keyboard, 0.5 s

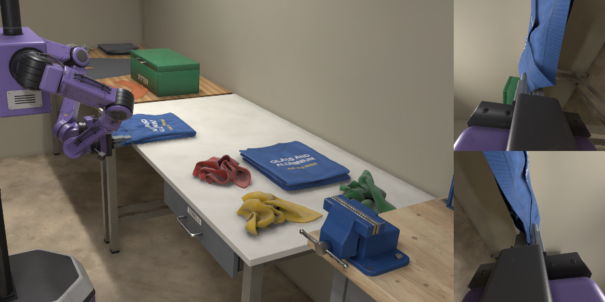R -362 736 1914, 88 0 48, 0 -100 0, 11. L -453 735 2083, 88 0 48, 0 100 0, 10. Base. Camera 1546, 2 37 93, 100 -5 0

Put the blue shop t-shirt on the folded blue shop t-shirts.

R> d8 r45 w4 k2 j3 x5 L> d7 r45 w4 k2 j3 x5
